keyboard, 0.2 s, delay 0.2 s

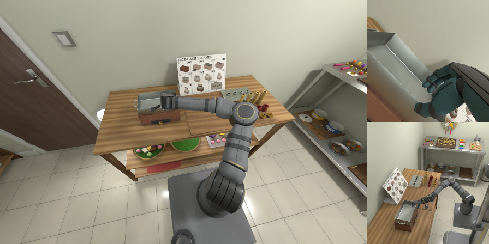R -118 522 559, -7 95 29, -22 -30 93, 30, tips 10 18 104, 18 61 105, 4 61 106. Base. Camera 711, 0 79 62, 100 0 0

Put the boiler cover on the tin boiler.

> d5 r2 w1
